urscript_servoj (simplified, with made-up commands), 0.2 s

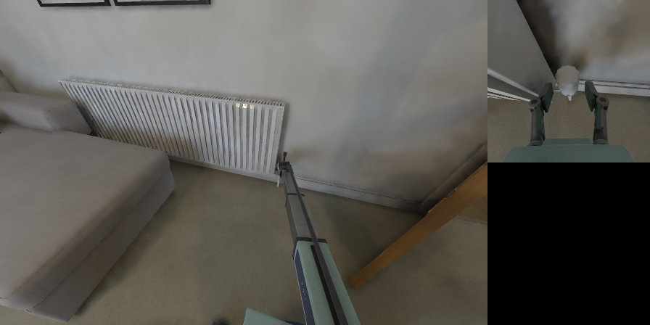R joints -12 74 242 242 -10 -24 13, 1113 213 266, 76 9 -64, 12 -99 0, 56. Torso joints 177. Base. Head 17 40. Camera 36 195 1177, 73 23 -65, 29 -96 0
servoj([-0.2126, 1.2971, 0.242, 0.242, -0.1749, -0.4273, 0.2229])
rq_move(105)
set_torso([0.177])
set_base([0.000, 0.000, 0.0000])
set_head([0.2989, 0.7011])

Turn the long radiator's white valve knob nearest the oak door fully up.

servoj([-0.2110, 1.2886, 0.252, 0.252, -0.1755, -0.4187, 0.2225])
